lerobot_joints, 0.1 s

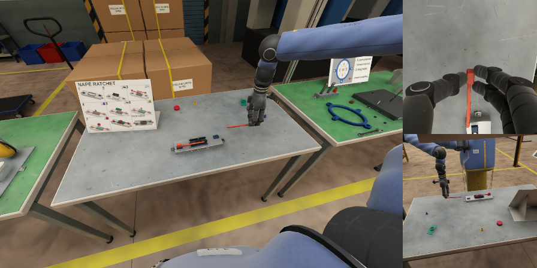R joints 122 57 -128 113 -76 13 -33, 668 -424 94, -4 0 -100, -99 10 4, 7, tips 0 -15 176, 15 15 178, -15 15 178. Torso joints 652. Base. Camera 135 -25 620, 68 -15 -72, -22 -98 0
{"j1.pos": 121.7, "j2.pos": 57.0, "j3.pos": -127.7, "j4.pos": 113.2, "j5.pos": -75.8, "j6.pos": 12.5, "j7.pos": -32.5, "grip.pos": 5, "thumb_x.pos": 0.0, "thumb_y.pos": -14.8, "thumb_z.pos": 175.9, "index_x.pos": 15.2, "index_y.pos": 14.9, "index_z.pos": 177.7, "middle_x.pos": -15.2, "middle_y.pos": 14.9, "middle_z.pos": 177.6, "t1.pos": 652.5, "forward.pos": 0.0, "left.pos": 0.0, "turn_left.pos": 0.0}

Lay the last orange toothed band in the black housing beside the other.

{"j1.pos": 120.3, "j2.pos": 53.3, "j3.pos": -126.1, "j4.pos": 114.6, "j5.pos": -73.9, "j6.pos": 13.1, "j7.pos": -28.3, "grip.pos": 0, "thumb_x.pos": 0.0, "thumb_y.pos": -2.4, "thumb_z.pos": 170.9, "index_x.pos": 15.2, "index_y.pos": 5.7, "index_z.pos": 174.4, "middle_x.pos": -15.2, "middle_y.pos": 5.5, "middle_z.pos": 174.3, "t1.pos": 652.6, "forward.pos": 0.0, "left.pos": 0.0, "turn_left.pos": 0.0}
